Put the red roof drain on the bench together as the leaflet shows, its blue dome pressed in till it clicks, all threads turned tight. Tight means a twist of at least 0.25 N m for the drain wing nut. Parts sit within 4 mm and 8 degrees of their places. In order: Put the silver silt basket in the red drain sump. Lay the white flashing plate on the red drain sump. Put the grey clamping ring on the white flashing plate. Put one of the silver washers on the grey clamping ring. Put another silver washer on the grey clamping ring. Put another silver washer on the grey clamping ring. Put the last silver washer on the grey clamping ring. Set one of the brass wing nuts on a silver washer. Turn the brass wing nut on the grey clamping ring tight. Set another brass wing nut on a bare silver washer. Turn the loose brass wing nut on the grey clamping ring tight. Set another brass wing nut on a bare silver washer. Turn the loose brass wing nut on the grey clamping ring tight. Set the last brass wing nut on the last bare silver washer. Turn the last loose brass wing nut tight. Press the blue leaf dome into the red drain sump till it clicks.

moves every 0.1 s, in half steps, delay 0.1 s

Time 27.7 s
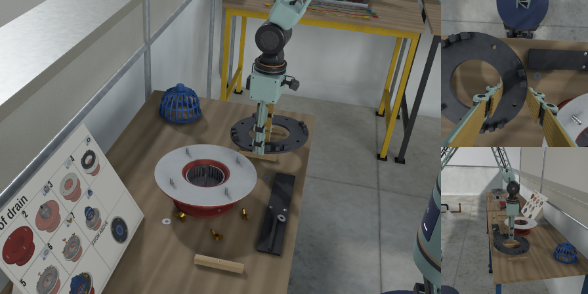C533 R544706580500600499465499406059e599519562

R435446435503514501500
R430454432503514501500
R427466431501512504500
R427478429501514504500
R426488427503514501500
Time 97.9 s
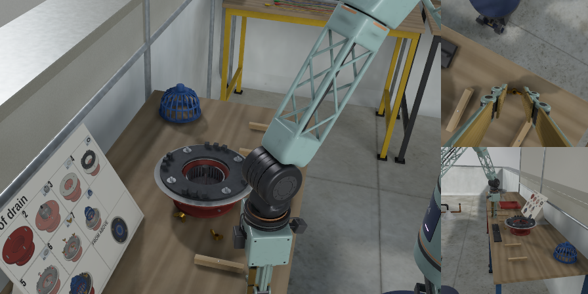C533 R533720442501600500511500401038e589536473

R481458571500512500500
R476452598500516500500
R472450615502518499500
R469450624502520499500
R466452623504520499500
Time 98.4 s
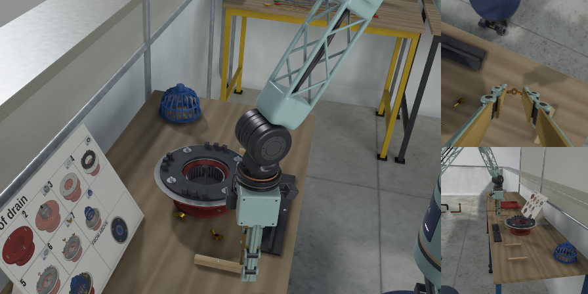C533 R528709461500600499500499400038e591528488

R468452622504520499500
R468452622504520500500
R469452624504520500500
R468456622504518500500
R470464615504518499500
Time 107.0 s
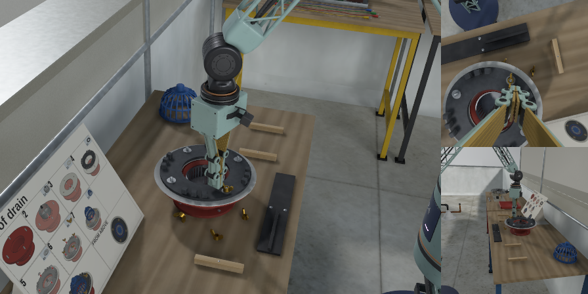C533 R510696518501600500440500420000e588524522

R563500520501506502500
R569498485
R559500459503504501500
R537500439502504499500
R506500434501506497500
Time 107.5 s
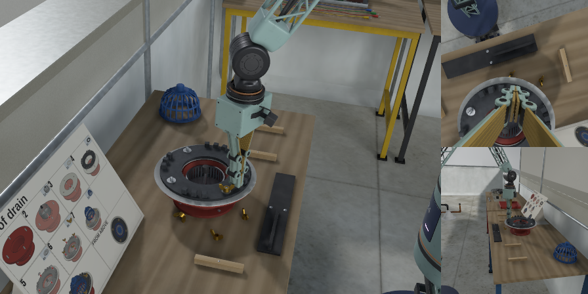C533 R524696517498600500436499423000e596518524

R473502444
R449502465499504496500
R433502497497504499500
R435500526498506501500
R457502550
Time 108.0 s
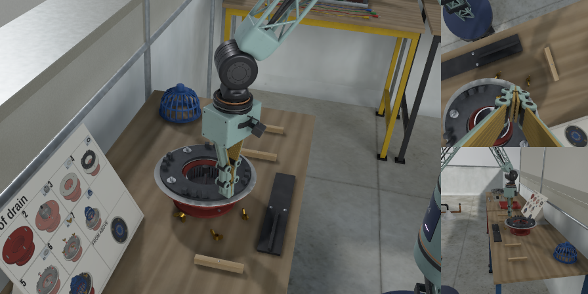C533 R515696509501600501433501426000e592521517

R479500554499504503500
R493496532
R495490508
R497476497
R506468498501500502526
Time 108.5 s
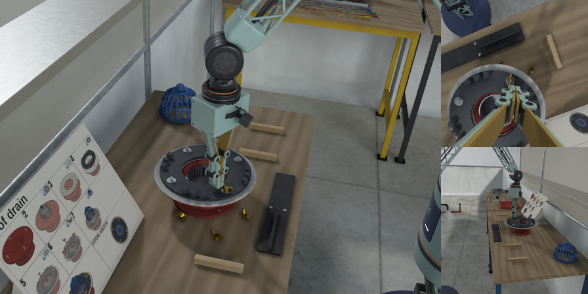C533 R510695517500600500431500427000e589523523

R516480498
R528496496
R534504494
R533502492
R519500495
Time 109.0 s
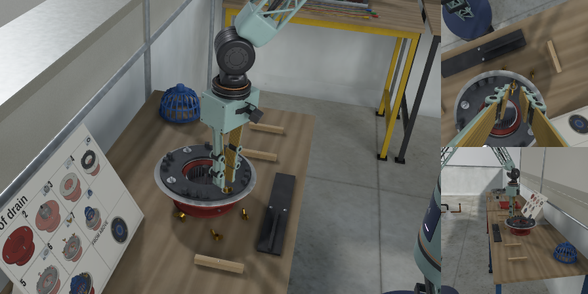C533 R516691516499600500431499427026e594519522

hold
hold
hold
R498508501
R498514501
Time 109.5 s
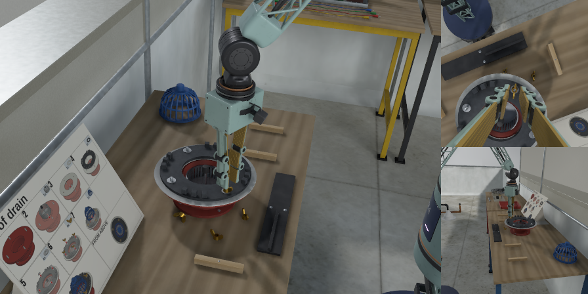C533 R517692515499600500431500427026e595518522

R496518501
R498514501
R498508501
hold
hold
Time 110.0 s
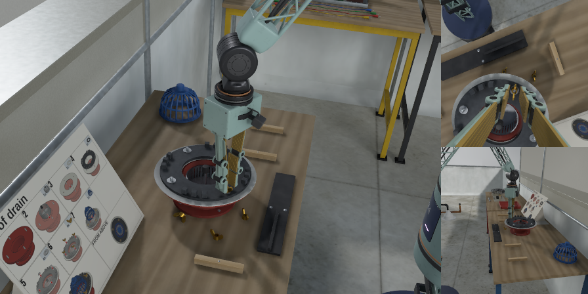C533 R517695515500600500431500428026e593520522

R500500500500500500474
hold
hold
hold
hold
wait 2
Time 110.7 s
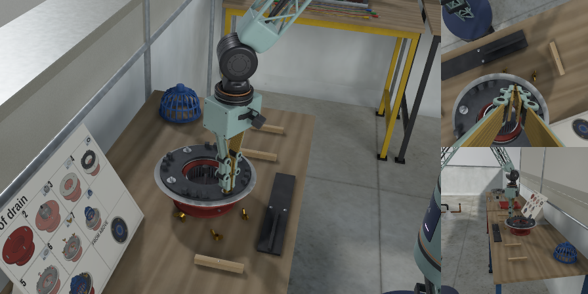C533 R517695515500600500431500427003e593520522

hold
R499500498500518500500
R499500498500550500500
R500500500500576500500
R500500500498586501500
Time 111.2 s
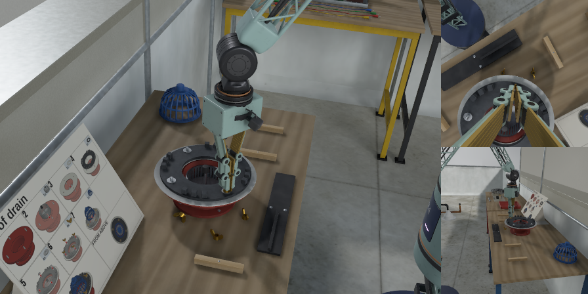C533 R517695515500600500417500444003e592520522

R499500498498586501500
R499500498500584500500
R499500498500584500500
R499498498498586501500
R497498499498578501500
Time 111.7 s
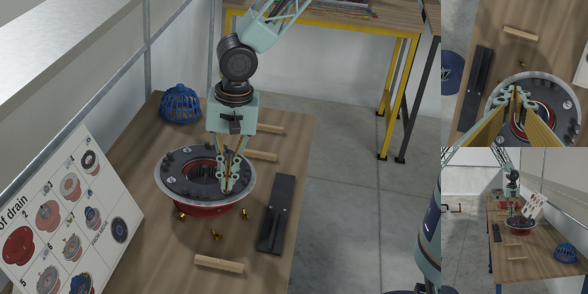C533 R517695516500600500402500517003e593520522

R497498499498568501500
R497498499498546501500
hold
hold
R500500500500500500500
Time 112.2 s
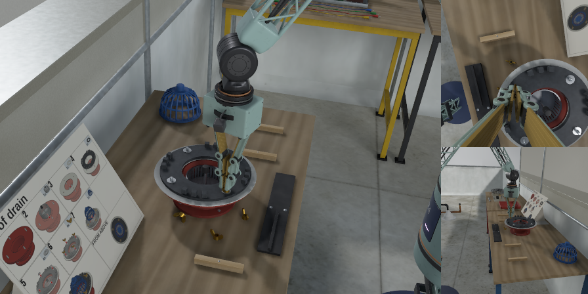C533 R517695515500600500416500554003e593520522

hold
hold
hold
hold
R500500500500502500520
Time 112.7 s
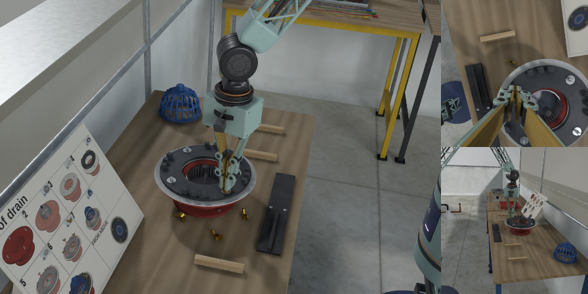C533 R517695515500600500416500554003e593520522

hold
hold
R500500500500500500500
hold
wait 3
R500490500500502500500
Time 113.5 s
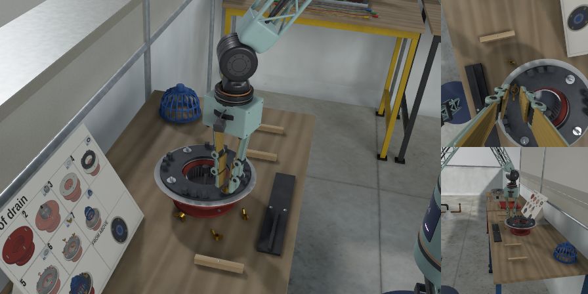C533 R517695515500600500416500554026e593520522

R497480499
R499470496501492502500
R500466494504480500494
R503472486509460501500
R501482480513440500500
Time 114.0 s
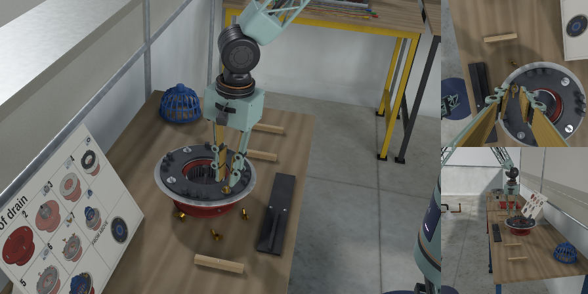C533 R517689515499600502412498547026e596517521

R502492476517428500500
R502494476521422499500
R503498473520420497500
R501500474521420494500
R502502476521420494500
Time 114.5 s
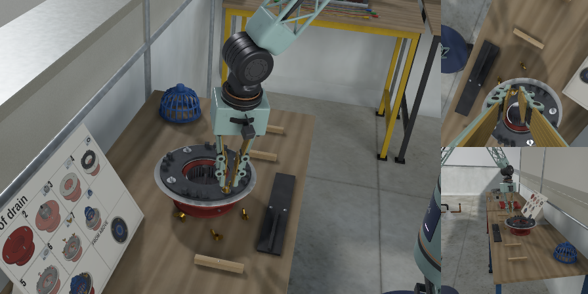C533 R517687509495599515402498482020e599516512

R503502473521420492500
R503502473522422490500
R504504475522422490500
R502508476524422489500
R502510478523422487500
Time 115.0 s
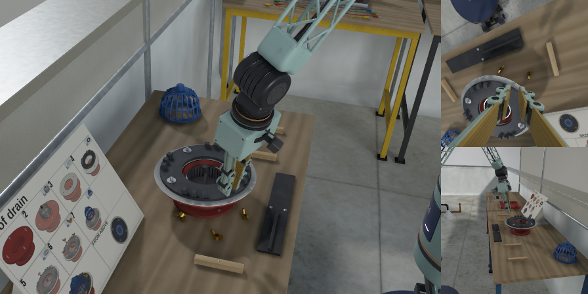C533 R518688502487595527438514423020e601516502

R501516480524422485500
R503520484526422484500
R501522485527422481500
R500522483527424481500
R501522485527424481500
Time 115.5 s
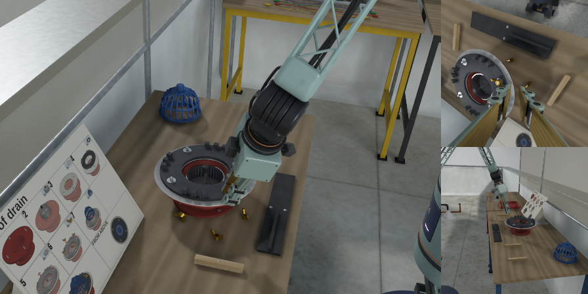C533 R518692497478591536506538408020e600519493

R503522484528424479500
R503522484528424479500
R501524485530424478500
R501524487530426478500
R500526489530424476500
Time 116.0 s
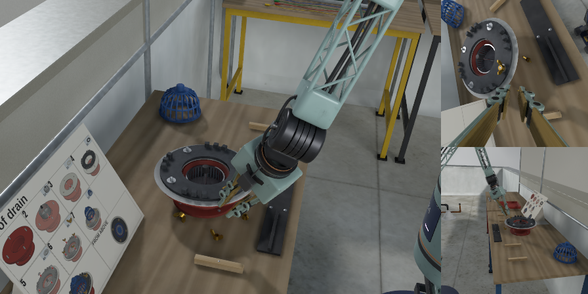C533 R519698494468585541567551447020e599523485

R500526494532426476500
R499528498532426476500
R499530498533426475500
R502528499533426475500
R501530497533426475500
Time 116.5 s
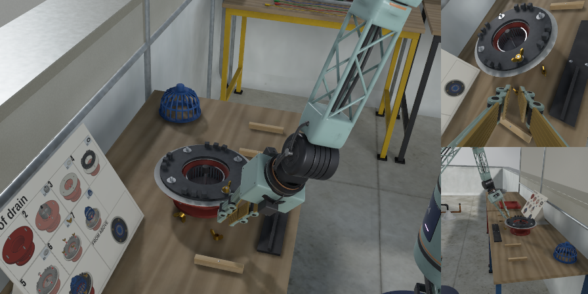C533 R518705492459582541591537516020e595528480

R501530497533426475500
R499528498532430476500
R499526498528436477500
R499520498520452484500
R500512500513470489500
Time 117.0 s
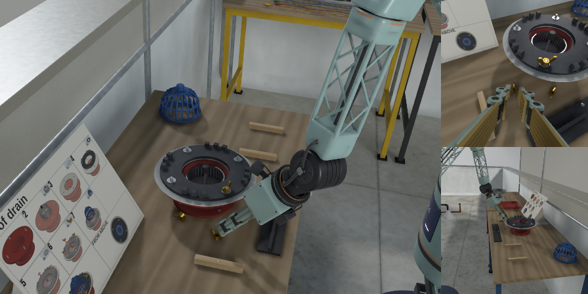C533 R518713492453580536567506574020e591532478

hold
R498502501501496497500
hold
hold
R497506503500502500500
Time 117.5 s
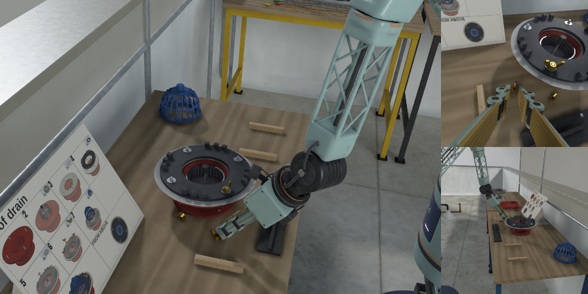C533 R518714492452581535560501580020e590533478

R492514507
R485526512500504500500
R483528513
R486522509
R491512505
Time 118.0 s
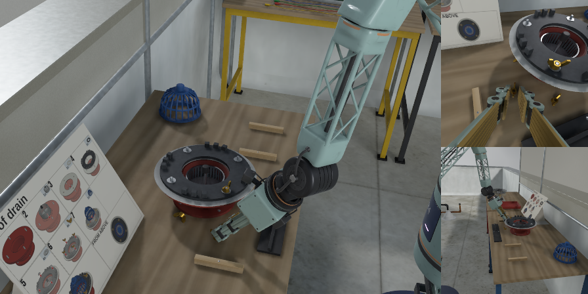C533 R516719494453581536562500579020e586537478

hold
hold
hold
R500500500500500500480
hold
hold
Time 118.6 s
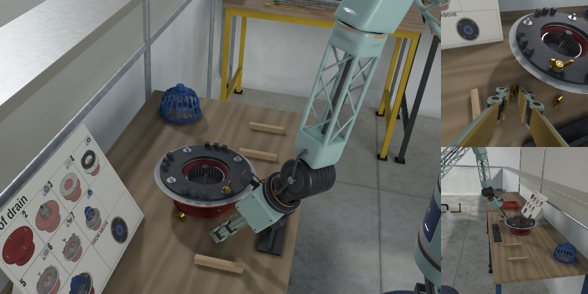C533 R515720495453581536561501579020e585538478

hold
hold
hold
hold
hold
R505492496
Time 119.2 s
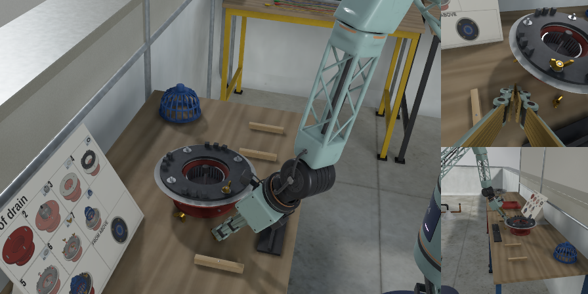C533 R515720495453581536562501579002e584538478

R510480492
R514454491500496500500
R512430493499492498500
R503406503499488498500
R488396515499486498500
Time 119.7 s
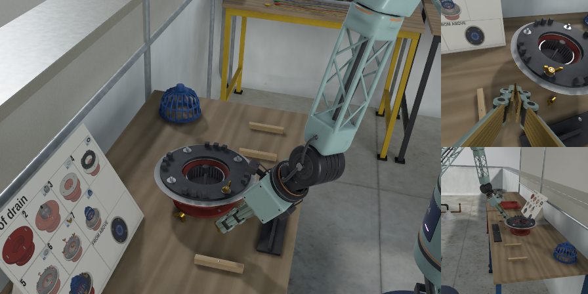C533 R517709493452581534558501581002e591531480

R466402536499482498500
R447418553500482500500
R429448573501480502500
R419472581501480502500
R423494580501480502500
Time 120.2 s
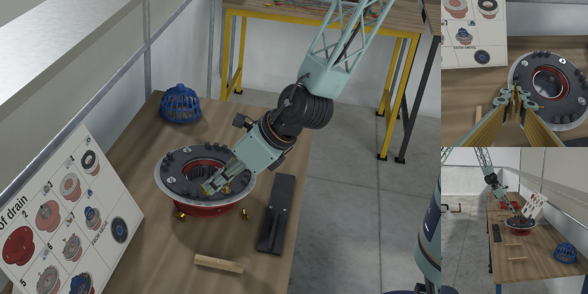C533 R506689505448582526544500590002e603516498

R435506566501484502500
R456510544500488504500
R477510523501494504500
R493508509
hold
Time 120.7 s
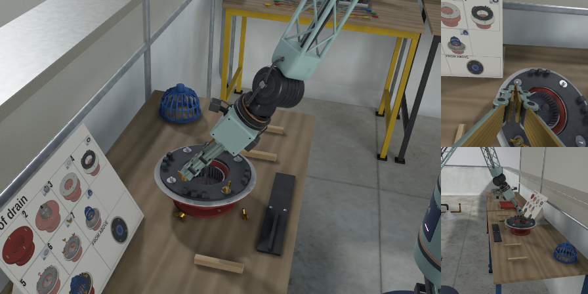C533 R493690518445581519534501594002e596518512

hold
hold
R491502503
R479504512
R466506519500498500500
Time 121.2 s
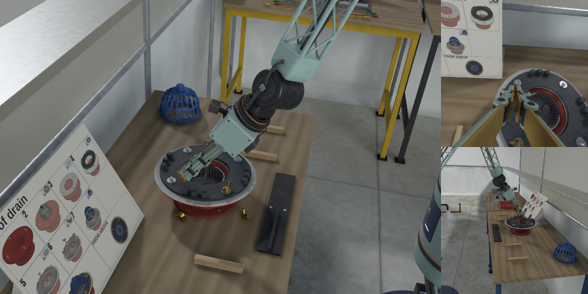C533 R492691518445581520535500594002e595519511

R461504523
R466504519
R475504513
R488506507
R497510503
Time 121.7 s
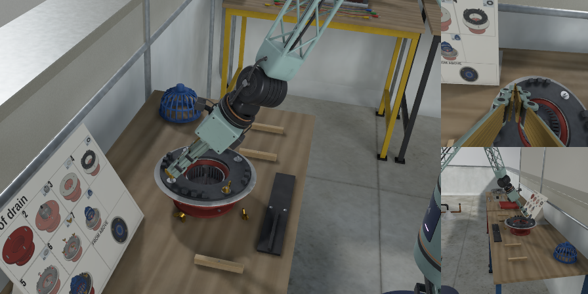C533 R484692523445581519534500594002e591522515

R500512500
R500512500
hold
hold
R500504500500500500510
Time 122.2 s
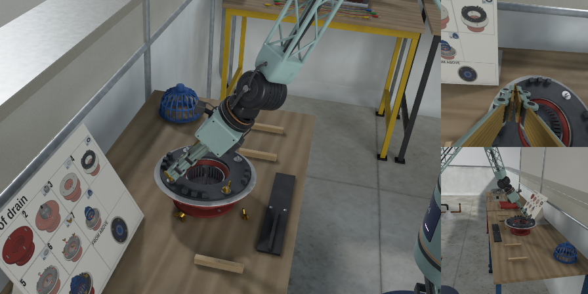C533 R484694523444581520534500594002e589523515

hold
hold
hold
R500496500
R500482500
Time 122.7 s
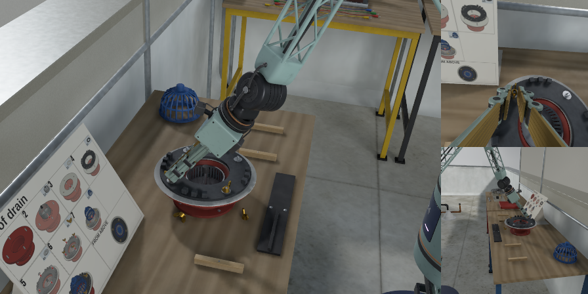C533 R484695523444581520534500594016e589524515

R500470500499500498500
R501472504498502494500
R500482506496502489484
R498496507495500487500
R498498505496498489500
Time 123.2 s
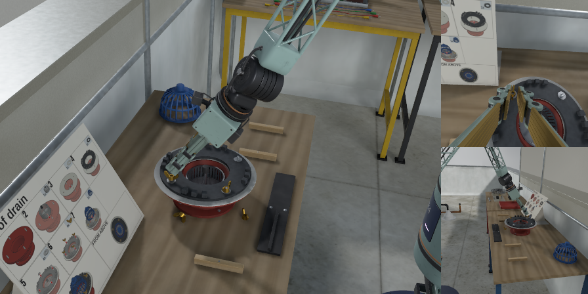C533 R484689524449584519535500594016e593521516

R500500504496500489500
R499500503497500491500
R498500505496500489500
R498502505496500489500
R499500509496500489500
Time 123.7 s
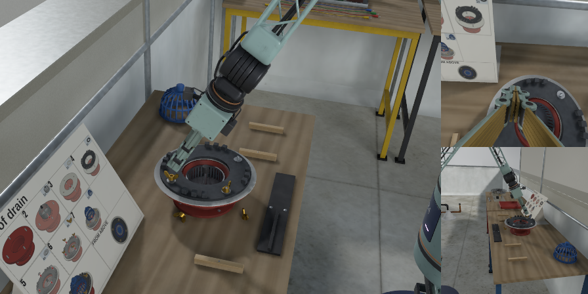C533 R484689525456589516534500594000e592521519

R500500506495500487500
R500500506494500485500
R498502507493500481500
R500504511492500477500
R499502513489500470500
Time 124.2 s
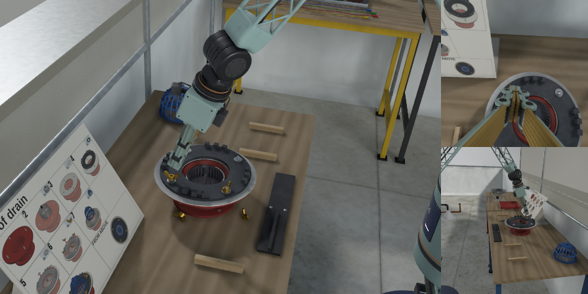C533 R484690527469594512535500594000e590522522

R499500515487500464500
R495502517484500463500
R497504516486500467500
R498510511491498476500
R500520506
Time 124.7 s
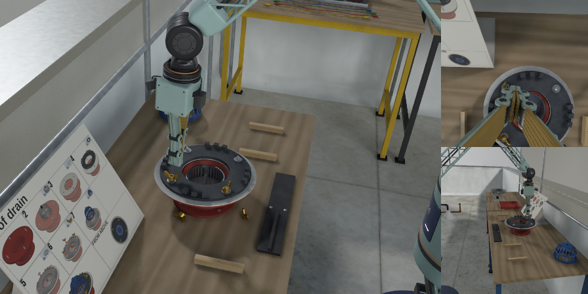C533 R483690531497600501535500594000e580531529

R501528502499500496500
R511528494500504500500
R526518473500512500500
R538504452501518502500
R520498439501522502500
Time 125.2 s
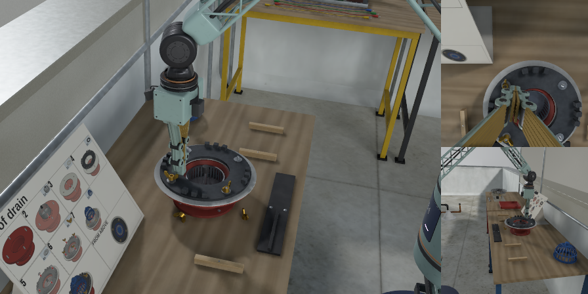C533 R487695528500600500539500592000e576535530

R491502440500522500500
R457502454499522498500
R439500478499520498500
R430502513498520501500
R440502539498520501500
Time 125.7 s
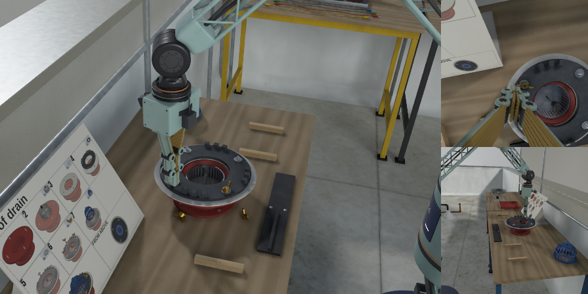C533 R480695517501600501556499583000e574538522

R463500561499522503500
R491502567499522503500
R528500558499522503500
R551500539501522502500
R566500506503520501500
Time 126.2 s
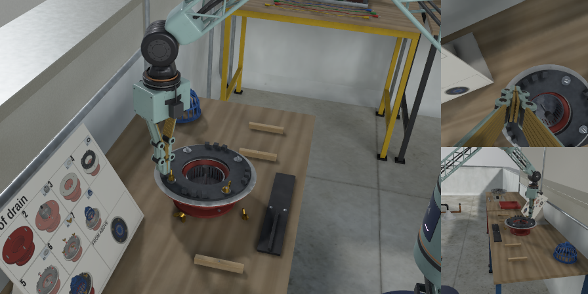C533 R476696531501600499571500570000e570541530

R563498475503520501500
R549500448502520499500
R525500435501522497500
R492500433500522496500
R462500450499520496500
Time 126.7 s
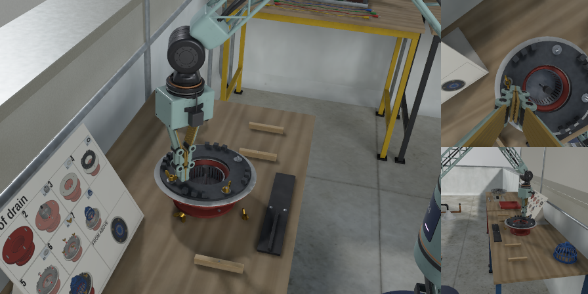C533 R488695521499600500583501555000e578533526

R442500475499520498500
R436502506498520501500
R444502540498522501500
R465502562498522501500
R492502571499520503500
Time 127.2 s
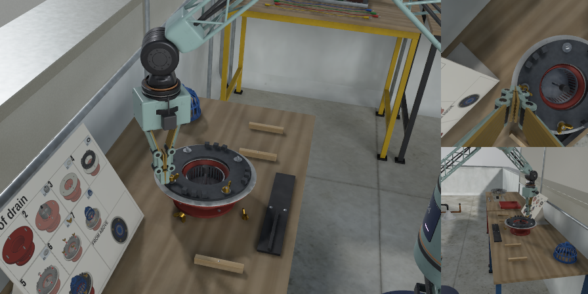C533 R475695521501600500592499538000e570541524

R523500562499520503500
R549500542501522504500
R560500512501522502500
R562498477502520499500
R546498451502520499500
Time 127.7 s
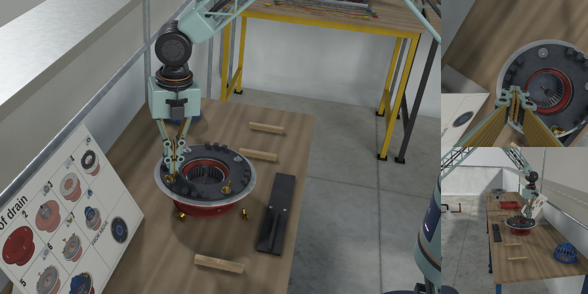C533 R483696531499600499598501520000e574537531

R521500430501520497500
R493500428500520496500
R460502444501522497500
R444502469499522498500
R437502504497520499500
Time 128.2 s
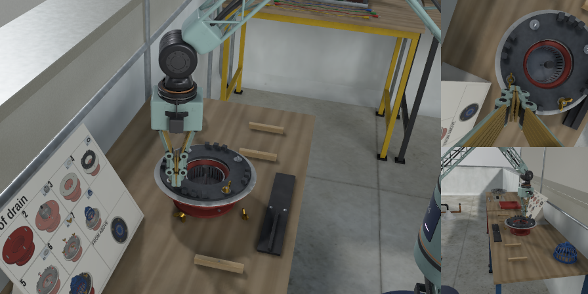C533 R483696517500600501600500501000e575536523

R444500533498520501500
R466502559499522503500
R496500570499522503500
R527500569499520503500
R550500548499520503500
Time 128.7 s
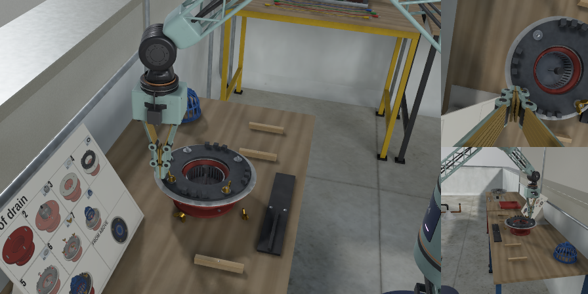C533 R475696528501600500598499482000e569542527

R563500515501522502500
R560498484502522499500
R545500454502520499500
R517500436501520497500
R486502428501520497500
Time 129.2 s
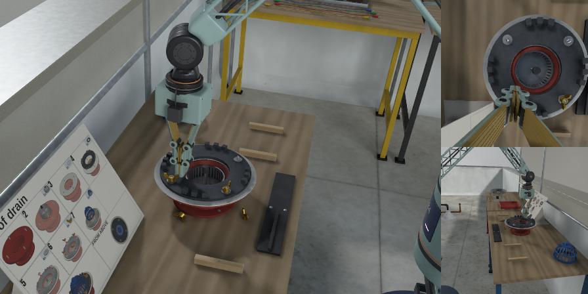C533 R488696526498600499593501463000e577534529

R459502441501522497500
R440500464499522498500
R435502498497520499500
R445502531498520501500
R466502553499520503500
